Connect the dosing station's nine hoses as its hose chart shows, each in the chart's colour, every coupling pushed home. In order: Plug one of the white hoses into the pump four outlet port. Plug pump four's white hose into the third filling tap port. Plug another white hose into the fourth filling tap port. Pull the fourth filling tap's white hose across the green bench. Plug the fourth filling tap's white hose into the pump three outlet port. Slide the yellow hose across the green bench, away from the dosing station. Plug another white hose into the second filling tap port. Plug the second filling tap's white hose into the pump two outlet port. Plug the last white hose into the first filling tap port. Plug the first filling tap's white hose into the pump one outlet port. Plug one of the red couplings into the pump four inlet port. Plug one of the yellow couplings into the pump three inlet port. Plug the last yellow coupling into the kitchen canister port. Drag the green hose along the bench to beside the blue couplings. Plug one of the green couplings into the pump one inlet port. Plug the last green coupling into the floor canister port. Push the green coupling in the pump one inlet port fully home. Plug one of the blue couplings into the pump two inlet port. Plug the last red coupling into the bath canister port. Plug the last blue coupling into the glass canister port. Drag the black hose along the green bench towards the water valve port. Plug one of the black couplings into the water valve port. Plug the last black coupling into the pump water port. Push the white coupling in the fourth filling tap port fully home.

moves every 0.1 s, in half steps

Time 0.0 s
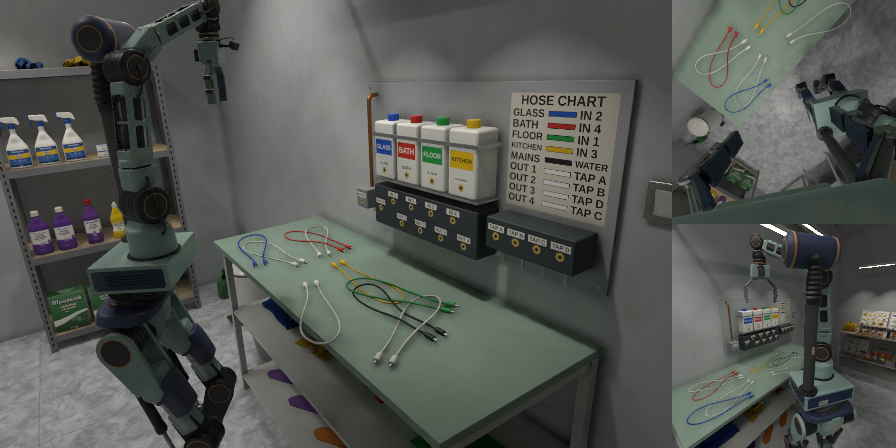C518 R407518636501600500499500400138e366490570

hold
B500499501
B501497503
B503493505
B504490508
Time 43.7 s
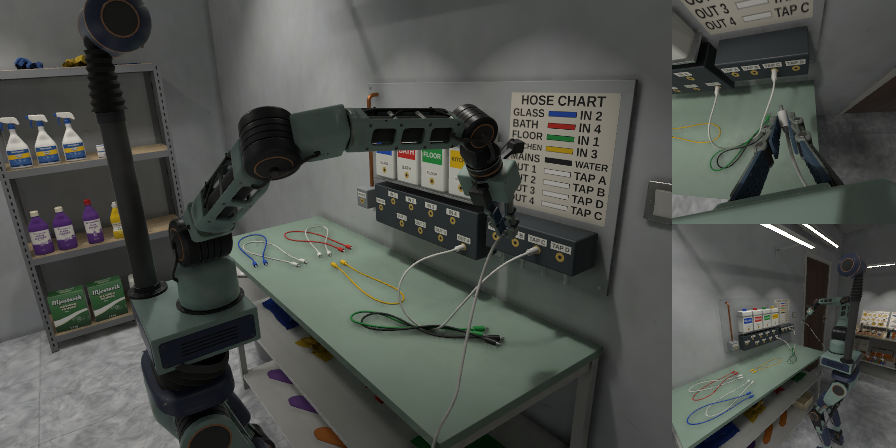C518 R588585482540583540569501428015e476526434

R584554532500524498500
R576560532500522498500
R568560531500522498500
R556556529500516498500
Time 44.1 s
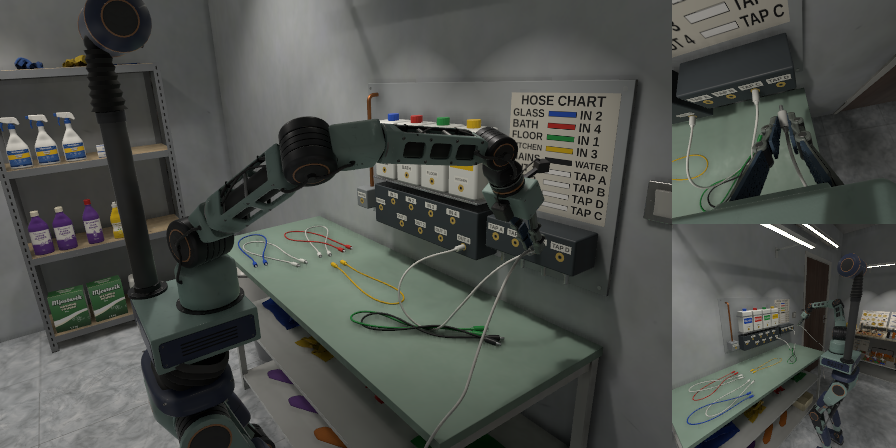C518 R607598489546583531555501416015e490532445

R543552526500508498500
R533544520
R523536515500502500500
R512520509
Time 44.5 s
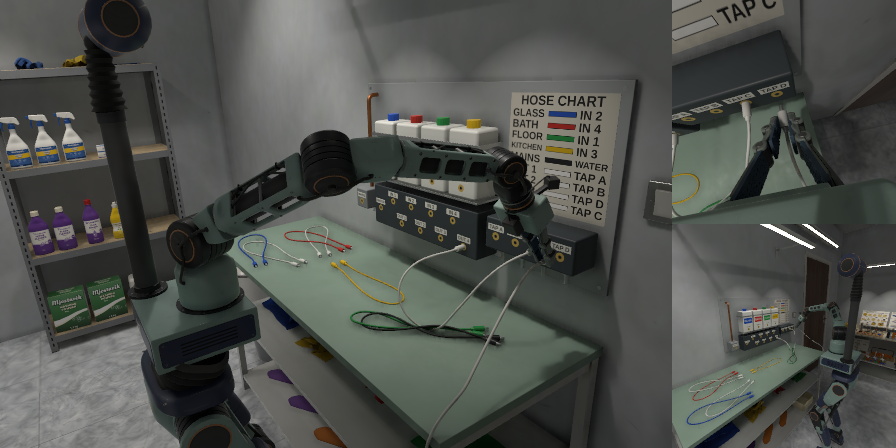C518 R615608493548583529551501414015e497538450

hold
hold
hold
hold
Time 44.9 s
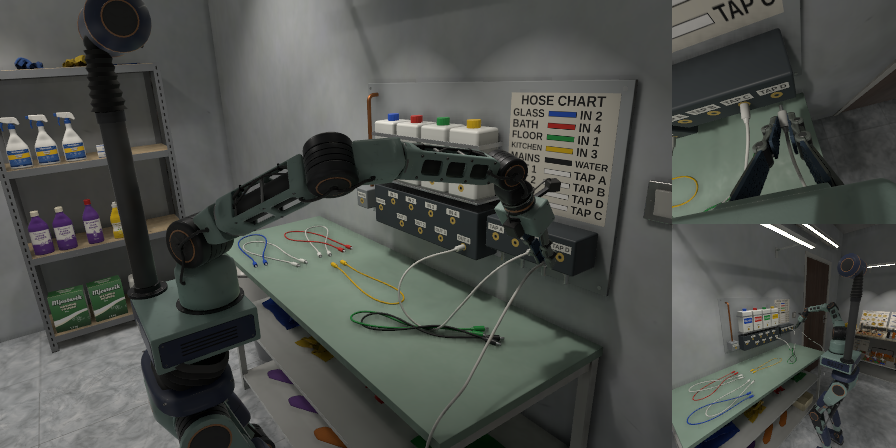C518 R615609493548583529551501414015e497539451

hold
hold
hold
hold
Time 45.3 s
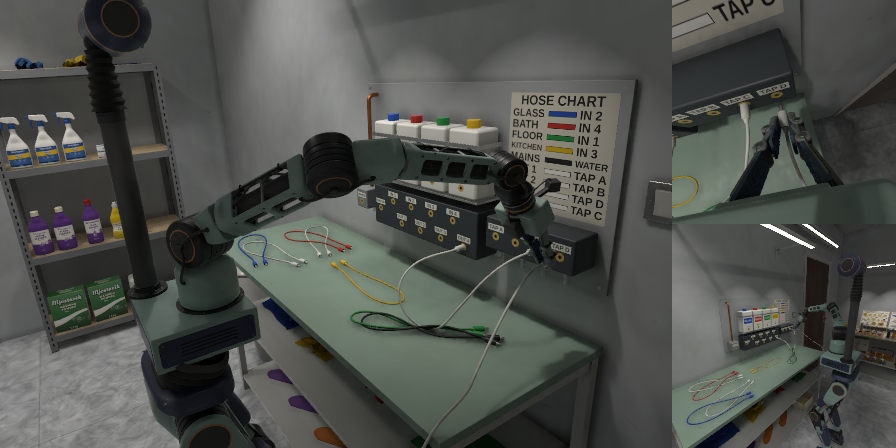C518 R615609493548583529551501414015e497539451

hold
hold
R510498509498498498500
R521498517496498498500
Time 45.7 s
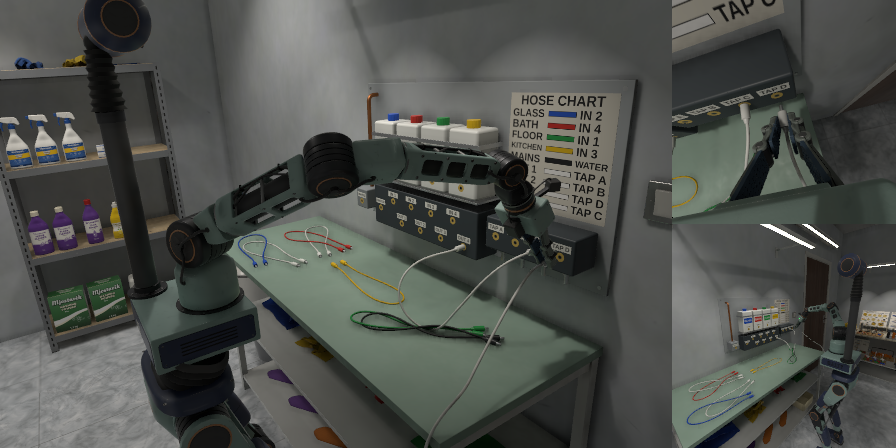C518 R616609494548583529552500414015e498539452

R521500515
R517500511
R514498507
R512500509
